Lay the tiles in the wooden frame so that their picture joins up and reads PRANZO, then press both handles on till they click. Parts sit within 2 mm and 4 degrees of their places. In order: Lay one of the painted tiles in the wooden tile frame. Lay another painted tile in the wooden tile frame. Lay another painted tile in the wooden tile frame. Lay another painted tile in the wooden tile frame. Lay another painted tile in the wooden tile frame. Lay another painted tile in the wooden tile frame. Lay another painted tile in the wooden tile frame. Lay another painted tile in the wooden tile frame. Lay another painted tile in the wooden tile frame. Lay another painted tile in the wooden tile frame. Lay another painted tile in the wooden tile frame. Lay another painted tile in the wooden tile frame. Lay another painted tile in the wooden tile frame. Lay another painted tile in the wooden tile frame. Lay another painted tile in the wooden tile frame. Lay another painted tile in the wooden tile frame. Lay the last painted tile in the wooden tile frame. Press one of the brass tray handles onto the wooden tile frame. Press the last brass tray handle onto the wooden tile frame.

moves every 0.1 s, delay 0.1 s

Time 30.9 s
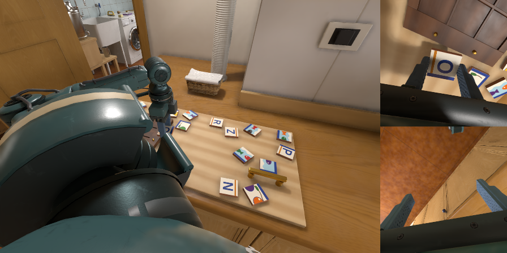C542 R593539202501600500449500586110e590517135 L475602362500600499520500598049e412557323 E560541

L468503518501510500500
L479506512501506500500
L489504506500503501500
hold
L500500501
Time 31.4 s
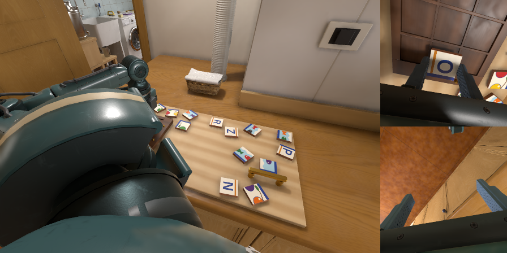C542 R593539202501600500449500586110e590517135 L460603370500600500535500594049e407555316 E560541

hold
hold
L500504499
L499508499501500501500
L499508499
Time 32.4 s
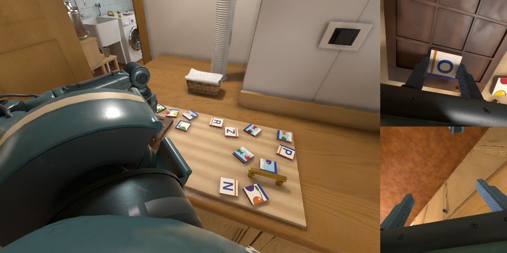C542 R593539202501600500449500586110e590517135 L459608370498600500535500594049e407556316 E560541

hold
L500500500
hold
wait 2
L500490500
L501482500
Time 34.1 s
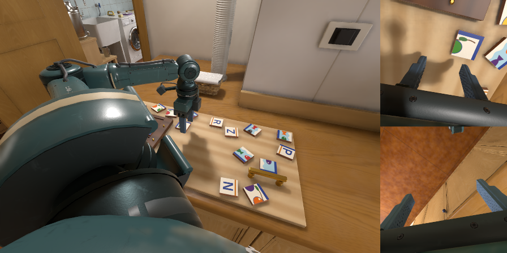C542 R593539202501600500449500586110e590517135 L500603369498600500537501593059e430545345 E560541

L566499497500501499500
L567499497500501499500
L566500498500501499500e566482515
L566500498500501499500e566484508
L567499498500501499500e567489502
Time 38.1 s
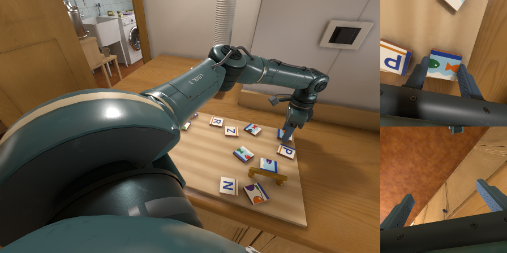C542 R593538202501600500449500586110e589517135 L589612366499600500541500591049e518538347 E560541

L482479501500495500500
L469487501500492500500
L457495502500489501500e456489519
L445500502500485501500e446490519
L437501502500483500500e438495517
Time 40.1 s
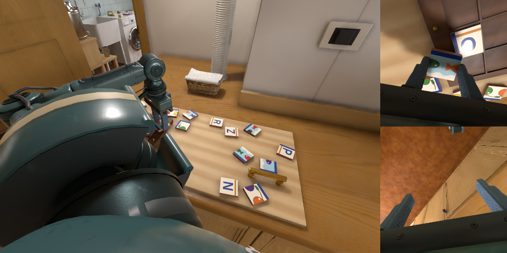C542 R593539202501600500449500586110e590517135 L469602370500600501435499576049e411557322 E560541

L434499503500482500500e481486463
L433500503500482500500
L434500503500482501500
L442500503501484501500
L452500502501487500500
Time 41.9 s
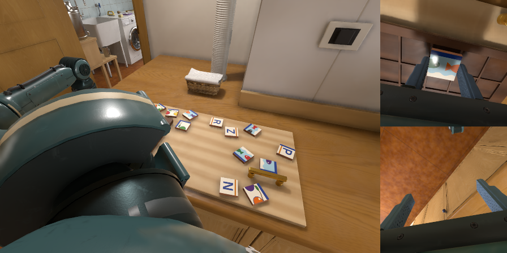C542 R593539202501600500449500586110e589517135 L415605372499600501406499535049e401553298 E560541

L500508500
L500505500
L500503500500500500510
hold
hold
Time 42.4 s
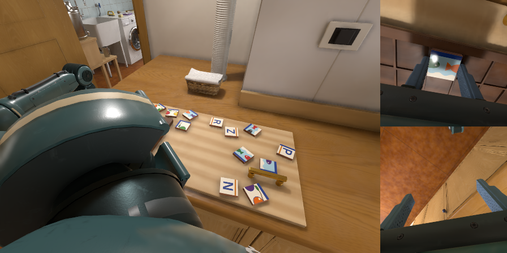C542 R593538202501600500449500586110e590517135 L415609372499600501406499535053e401554298 E560541

hold
hold
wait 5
L499490499
L501482499
L508484497
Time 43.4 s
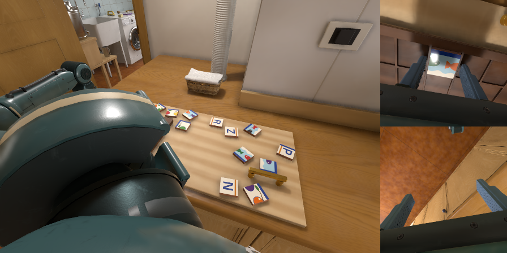C542 R593538202501600500449500586110e590517135 L415606372499600501406499535059e401553297 E560541

L517491496
L528497492e501504501
L539500489
L550500486
L557499484499499500500e502494513
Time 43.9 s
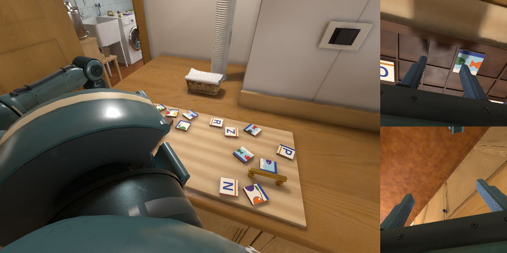C542 R593539202501600500449500586110e590517135 L430603368499600501406499535059e401553298 E560541

L561500483e503487520
L562501483e506491526
L561501482e510498531
L560499483e514500536
L560500483e520499542
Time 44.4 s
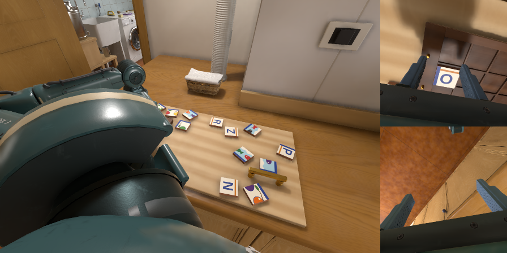C542 R593539202501600500449500586110e590517135 L460603359499600501406499534059e403550310 E560541

L562500483500499499500e526496547
L561500483e534493550
L561499484e540490551
L561500484e550486551
L560500483499499500500
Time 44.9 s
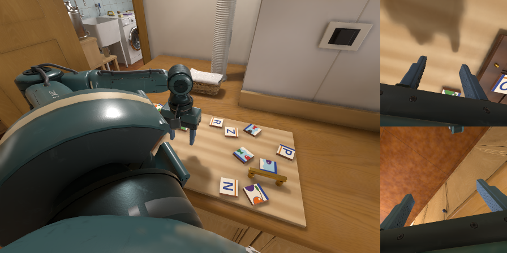C542 R593539202501600500449500586110e590517135 L496603349499600501406499534059e419547336 E560541

L560500483
L561500483
L562500483e569482526
L561499484e569485519
L561498484500499499500e568489511
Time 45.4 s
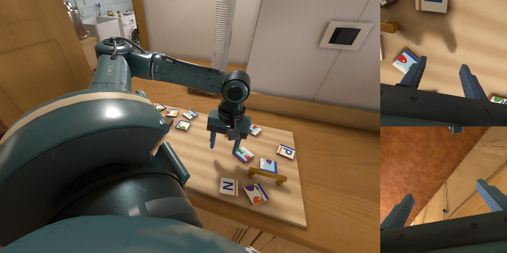C542 R593538202501600500449501586110e589517135 L529603340498600500406499533059e454538357 E560541

L560500483e567492504
L555500486e560492498
L547500488e549495495
L532502491
L521504494
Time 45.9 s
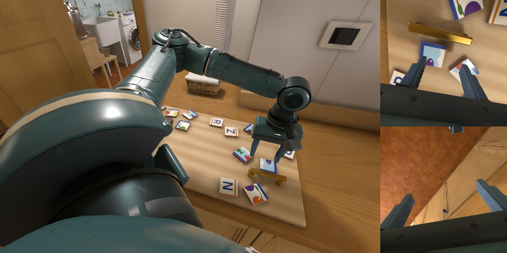C542 R593539202501600500449500586110e589517135 L558603332499600500405499532059e487533359 E560541

L511503498
hold
L500500500
hold
L500502500
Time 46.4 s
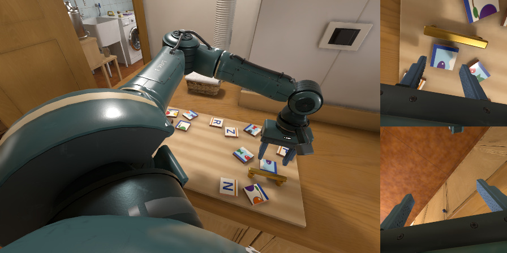C542 R593539202501600500449500586110e590517135 L562604331499600500405500532059e493534358 E560541

L500513501500499500500
L500523501
L500521500500499500500
L500514500
hold
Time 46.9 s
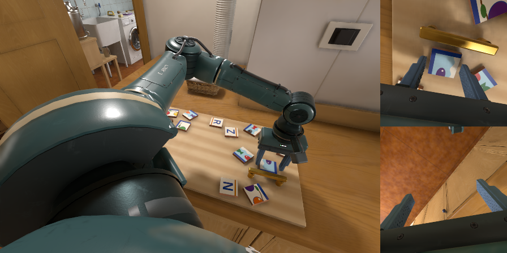C542 R593539202501600500449500586110e589517135 L562612331499600500405499531059e494537358 E560541

L500502500
hold
L500500500500500501483
hold
L500500500500500500500
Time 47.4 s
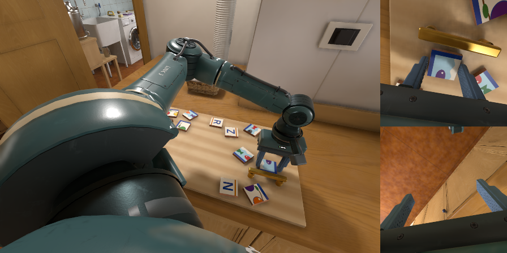C542 R593539202501600500449500586110e589517135 L562613331499600500405499531054e495538358 E560541

hold
hold
hold
L500488500
L498477500
L492473502500502500500
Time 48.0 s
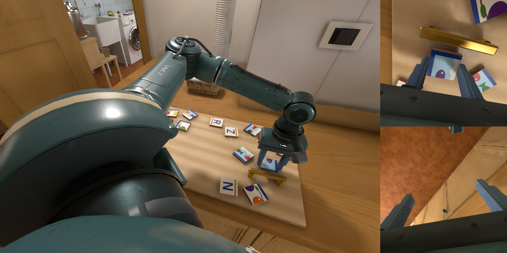C542 R593539202501600500449500586110e589517135 L562610331499600500405499531049e494537358 E560541

L484476505500505500500
L472485508500508500500
L461495511500510500500e457497505
L450500515500513500500
L443500517500515501500
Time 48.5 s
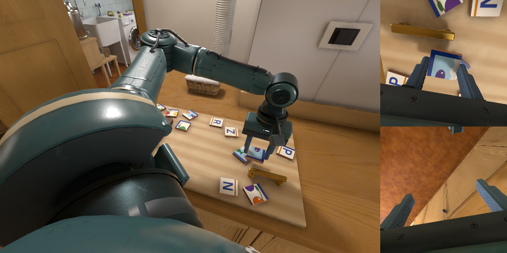C542 R593539202501600500449500586110e589517135 L547601335500600500410500543049e480534360 E560541

L439500518500516501500
L439500518500517501500
L440501518500517501500
L439501518500516500500
L439500519500516500500
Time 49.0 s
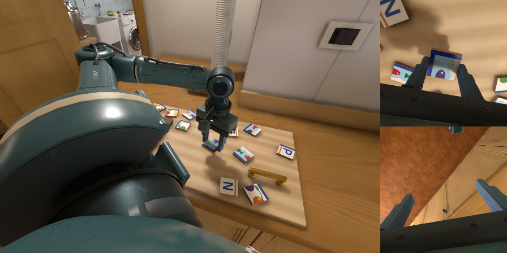C542 R593539202501600500449500586110e589517135 L514601345499600500428500569049e444540353 E560541

L439500518500516501500e445518457
L439500518501517501500e452517453
L440500518501517501500e458514451
L438500519500516501500e465510451
L438500520500516501500e471506453
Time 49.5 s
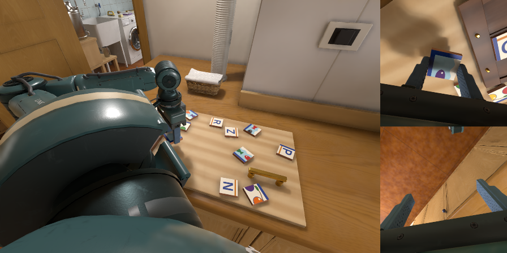C542 R593539202501600500449500586110e589517135 L481601354499600500452499588049e414549329 E560541

L439500519500517501500e478503458
L439500519500517501500e483500463
L439500519500516500500e487499467
L439500519501516500500e491498473
L439500519501517501500e494495481
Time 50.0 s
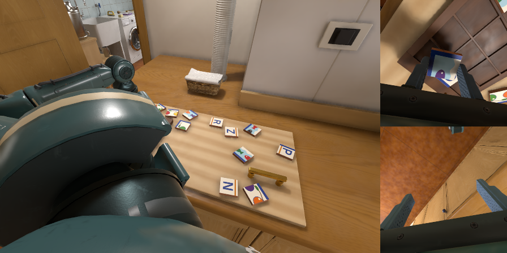C542 R593539202501600500449500586110e589517135 L451601363499600500478500597049e403551306 E560541

L440500519501517501500e496496487
L440500520501517500500e498497493
L439500520501517500500e499496498
L439500519500516501500e500493503
L441500519500516501500e502496509
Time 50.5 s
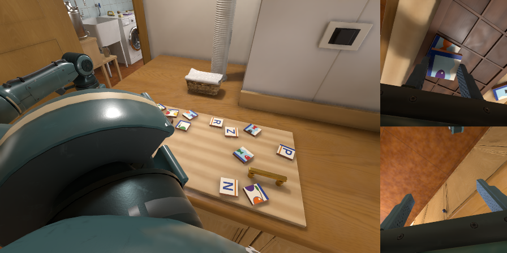C542 R593539202501600500449500586110e590517135 L415601374500600500512500599049e400549299 E560541

L448502518501515501500
L456505515501513501500
L468506512501509501500
L479506508501506501500
L490505505
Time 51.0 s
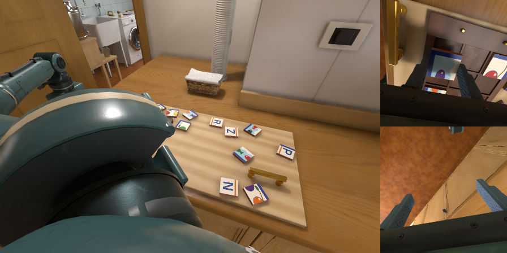C542 R593539202501600500449500586110e590517135 L391604381499600501534500594049e402548305 E560541

L497502502
hold
hold
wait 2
L501500501
hold
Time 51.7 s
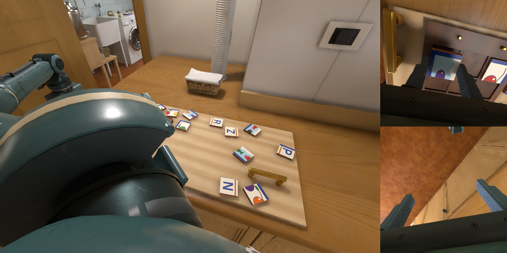C542 R593539202501600500449500586110e590517135 L389604381498600501535500594049e402548306 E560541

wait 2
L499501500
L498502499499500500500
L498504499
L500506500
L500506500
